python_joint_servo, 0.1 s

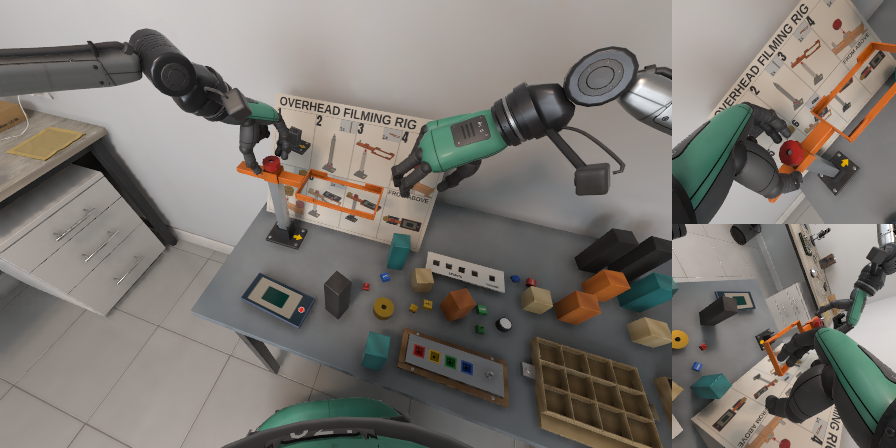R joints 65 76 -55 123 105 -59 -56, 425 -181 264, 33 4 -94, -1 100 3, 48, tips 15 16 124, 23 78 126, 6 79 125, -10 40 66, -21 40 59. L joints 110 44 -109 99 92 -44 13, 545 80 242, 0 -1 -100, -73 69 -1, 46, tips 15 -16 124, 24 -77 126, 6 -78 125, -10 -40 66, -21 -39 60. Torso joints 285. Base. Head -5 46. Camera 116 -7 564, 63 -6 -78, -9 -100 1
right.servo_j([1.131, 1.332, -0.964, 2.149, 1.838, -1.029, -0.978])
right.gripper.move(0.048)
right.move_thumb(0.015, 0.016, 0.124)
right.move_index(0.023, 0.078, 0.126)
right.move_middle(0.006, 0.079, 0.125)
right.move_ring(-0.010, 0.040, 0.066)
right.move_little(-0.021, 0.040, 0.059)
left.servo_j([1.923, 0.767, -1.902, 1.731, 1.600, -0.760, 0.233])
left.gripper.move(0.046)
left.move_thumb(0.015, -0.016, 0.124)
left.move_index(0.024, -0.077, 0.126)
left.move_middle(0.006, -0.078, 0.125)
left.move_ring(-0.010, -0.040, 0.066)
left.move_little(-0.021, -0.039, 0.060)
torso.move(0.285)
base.move(0.000, 0.000, 0.000)
head.move(-0.089, 0.804)

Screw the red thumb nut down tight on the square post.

right.servo_j([1.129, 1.331, -0.966, 2.147, 1.837, -1.027, -0.980])
right.move_thumb(0.015, 0.015, 0.124)
right.move_ring(-0.010, 0.040, 0.065)
left.servo_j([2.023, 0.708, -2.011, 1.810, 1.326, -0.826, 0.845])
left.move_index(0.024, -0.078, 0.126)
left.move_ring(-0.010, -0.039, 0.066)
